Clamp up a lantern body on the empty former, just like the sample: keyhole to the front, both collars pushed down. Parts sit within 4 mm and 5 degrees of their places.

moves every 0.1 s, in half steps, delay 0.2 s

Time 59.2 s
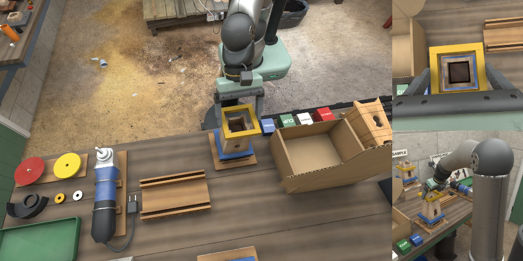C561 R527627325509587451401500483099e550545434

hold
R499500498
hold
hold
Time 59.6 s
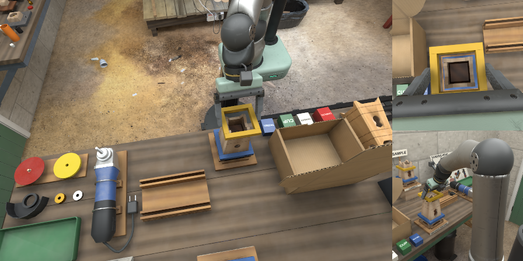C561 R527627325509587451401500483099e550545434

hold
R498518501
R499536503
R499544503
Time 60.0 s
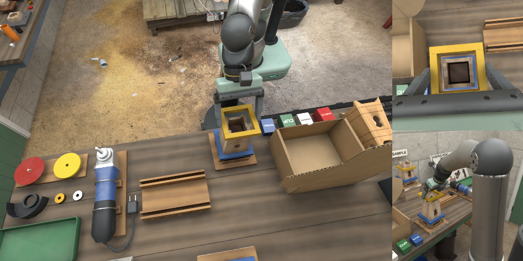C561 R527628325508587451401500483099e550545433

R499542503
R498540501
R498536501
R499530503
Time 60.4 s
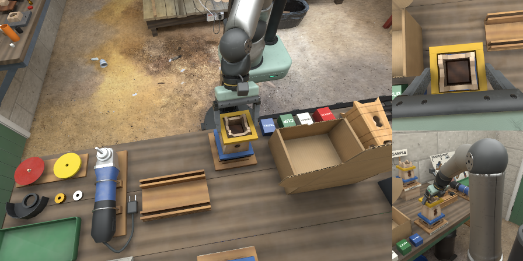C561 R527638325509587451401500483099e550546429

R500520500
R500508500
hold
hold
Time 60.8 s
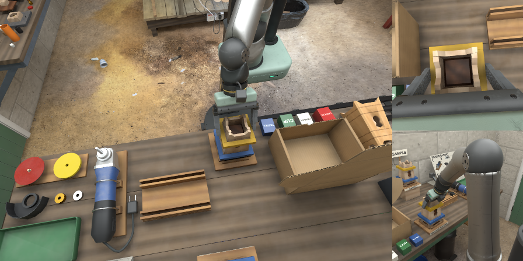C561 R527642325509587451401500483099e550546427

R498504501500500500514
hold
hold
hold
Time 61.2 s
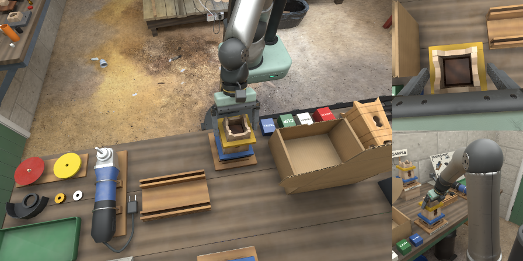C561 R527642325509587451401500483110e550546427

R499486503
R499464510
R497442518
R491426528
